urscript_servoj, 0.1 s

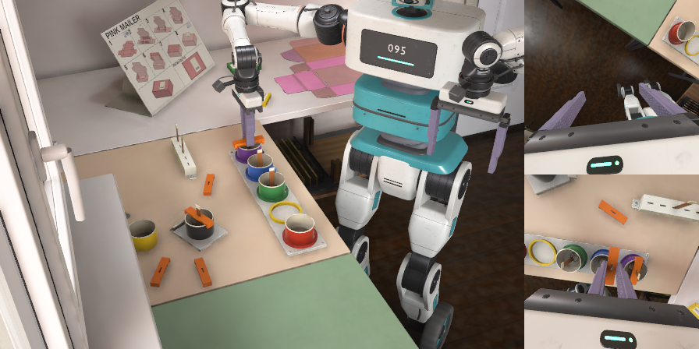R joints 65 88 -70 131 -94 87 80, 313 -360 124, 0 -1 -100, -59 -80 0, 21. L joints -24 130 42 119 -54 82 -131, 358 257 298, 0 0 -100, 0 -100 0, 128. Torso joints 382. Base. Camera 1559 535 1079, -67 -46 -58, -55 84 -3
servoj([1.1349, 1.5321, -1.2166, 2.2927, -1.6432, 1.5235, 1.3951]) # right
rq_move(213) # right
servoj([-0.4270, 2.2626, 0.7278, 2.0812, -0.9414, 1.4235, -2.2848]) # left
rq_move(0) # left
set_torso([0.382])
set_base([0.000, 0.000, 0.0000])

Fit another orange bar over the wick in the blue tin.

servoj([1.1123, 1.4602, -1.2241, 2.3342, -1.6763, 1.5272, 1.5158]) # right
rq_move(231) # right
set_base([0.000, 0.000, -0.0002])
